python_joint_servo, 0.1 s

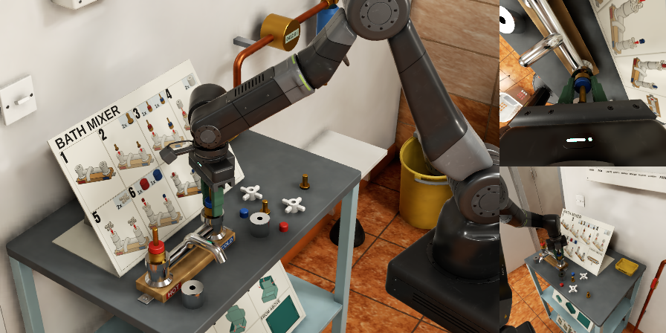R joints -47 39 83 0 58 151, 462 329 96, 0 0 -100, 97 -26 0, 30. Torso joints 470. Base. Camera -501 1161 1046, 59 -58 -56, -70 -72 0
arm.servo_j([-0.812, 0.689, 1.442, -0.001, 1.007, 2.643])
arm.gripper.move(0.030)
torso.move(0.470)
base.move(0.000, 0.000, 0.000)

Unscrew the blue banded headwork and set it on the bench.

arm.servo_j([-0.814, 0.684, 1.443, -0.001, 1.012, 2.287])
arm.gripper.move(0.000)
